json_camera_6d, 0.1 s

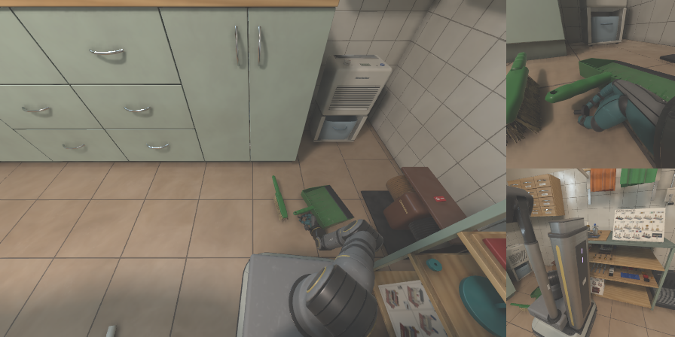R 278 284 1049, -57 9 82, 62 -61 50, 8, tips 13 25 104, 13 54 105, 5 37 58. Base. Camera 1004, 0 -63 -77
{"arm": {"position": [0.278, 0.284, 1.049], "rotation": [-0.539, -0.790, -0.291, 0.621, -0.606, 0.497], "gripper": 0.008, "thumb": [0.013, 0.025, 0.104], "index": [0.013, 0.054, 0.105], "middle": [0.005, 0.037, 0.058]}, "base": [0.000, 0.000, 0.000]}

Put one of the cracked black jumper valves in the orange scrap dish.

{"arm": {"position": [0.278, 0.283, 1.049], "rotation": [-0.539, -0.790, -0.291, 0.621, -0.606, 0.497], "gripper": 0.000, "thumb": [0.014, 0.033, 0.102], "index": [0.014, 0.047, 0.102], "middle": [0.005, 0.037, 0.056]}, "base": [0.000, 0.000, 0.000]}
